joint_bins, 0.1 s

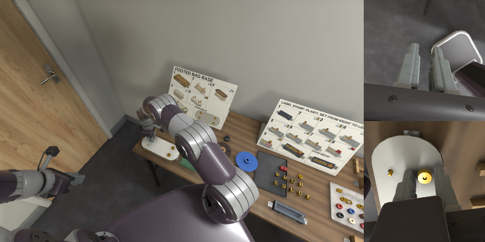R joints -15 69 15 59 0 37 -41, 542 -61 58, -1 -1 -100, 83 -56 0, 29. L joints 30 -1 23 133 56 27 57, 331 246 294, 30 -27 -92, -67 -74 -1, 18. Torso joints 856. Base. Head -23 53. Camera 11 -28 884, 56 -24 -80, -39 -92 0

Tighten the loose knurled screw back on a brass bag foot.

128 127 129 129 128 126 86 78 128 128 128 128 128 128 128 49 128 128 128 128 128 128
